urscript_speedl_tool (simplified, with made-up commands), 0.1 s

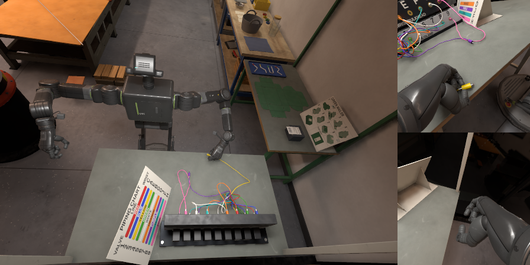R -537 893 431, 36 93 -6, -15 -1 -99, 15, tips 17 26 106, 17 68 108, 7 43 74, -10 40 66, -22 39 60. L 265 1211 632, -34 93 10, 29 0 96, 2, tips 18 -33 106, 18 -58 107, 6 -43 74, -10 -40 66, -21 -39 59. Base. Camera 2057, 12 81 57, 99 -15 0

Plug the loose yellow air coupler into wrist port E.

right: speedl(in_tool([0.000, 0.000, 0.000, 0.00, 0.00, 0.00]), a=5)
right: rq_move(216)
right: set_thumb([0.000, 0.000, 0.000])
right: set_index([0.000, 0.000, 0.000])
right: set_middle([0.000, 0.000, 0.000])
right: set_ring([0.000, 0.000, 0.000])
right: set_little([0.000, 0.000, 0.000])
left: speedl(in_tool([0.002, 0.001, -0.007, 0.00, 0.00, 0.00]), a=5)
left: rq_move(255)
left: set_thumb([0.000, 0.000, 0.000])
left: set_index([0.000, 0.000, 0.000])
left: set_middle([0.000, 0.000, 0.000])
left: set_ring([0.000, 0.000, 0.000])
left: set_little([0.000, 0.000, 0.000])
set_base([0.000, 0.000, 0.00])
